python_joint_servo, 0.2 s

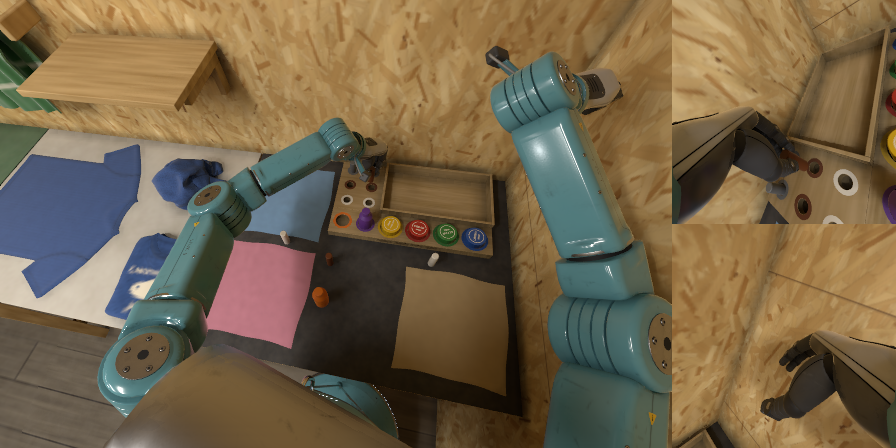R joints 105 -2 -60 53 15 -98 87, 715 -92 403, 49 -1 -87, 59 -73 34, 58, tips 15 10 124, 21 83 126, 4 83 126. L joints 76 34 -63 72 56 -61 18, 677 225 109, 3 2 -100, -96 28 -2, 10, tips 14 -33 125, 21 -58 126, 4 -58 125. Torso joints 271. Base. Camera 189 11 781, 38 28 -88, 50 -86 -6
right.servo_j([1.827, -0.030, -1.052, 0.923, 0.261, -1.711, 1.522])
right.gripper.move(0.058)
right.move_thumb(0.015, 0.010, 0.124)
right.move_index(0.021, 0.083, 0.126)
right.move_middle(0.004, 0.083, 0.126)
left.servo_j([1.335, 0.595, -1.097, 1.251, 0.970, -1.056, 0.309])
left.gripper.move(0.010)
left.move_thumb(0.014, -0.033, 0.125)
left.move_index(0.021, -0.058, 0.126)
left.move_middle(0.004, -0.058, 0.125)
torso.move(0.271)
base.move(0.000, 0.000, 0.000)

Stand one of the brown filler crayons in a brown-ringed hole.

right.servo_j([1.831, -0.030, -1.051, 0.923, 0.262, -1.712, 1.521])
left.servo_j([1.324, 0.587, -1.137, 1.223, 0.961, -0.998, 0.318])
left.gripper.move(0.000)
left.move_thumb(0.016, -0.046, 0.121)
left.move_index(0.020, -0.050, 0.123)
left.move_middle(0.004, -0.055, 0.123)
torso.move(0.269)
